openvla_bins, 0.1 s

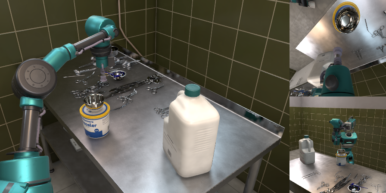R -143 -57 931, 0 86 50, -20 -49 85, 40. Camera 672, 0 -86 -50

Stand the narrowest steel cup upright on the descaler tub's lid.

129 127 127 128 128 128 255
